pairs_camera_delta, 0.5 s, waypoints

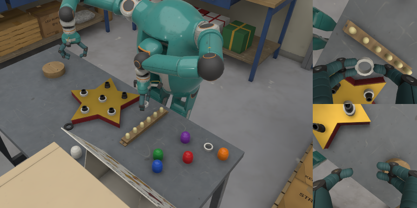R -422 -241 1485, -1 76 65, -99 6 -9, 48, tips 0 -33 129, 12 32 131, -12 32 131. L -56 4 1307, 0 76 65, -14 64 -75, 32, tips 0 26 129, 12 -23 131, -12 -23 131. Base. Camera 948, 1 -75 -66

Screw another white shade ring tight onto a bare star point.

R: position x=+0 y=+1 z=+1 rotation rx=+0.0 ry=+0.1 rz=-0.1 grip=+1 thumb thumb_x=+0 thumb_y=+0 thumb_z=+0 index index_x=+0 index_y=+0 index_z=+0 middle middle_x=+0 middle_y=+0 middle_z=+0 | L: position x=-88 y=-63 z=+77 rotation rx=+0.5 ry=-19.7 rz=-16.3 grip=-14 thumb thumb_x=+0 thumb_y=-10 thumb_z=-4 index index_x=+0 index_y=+9 index_z=-3 middle middle_x=+0 middle_y=+8 middle_z=-3
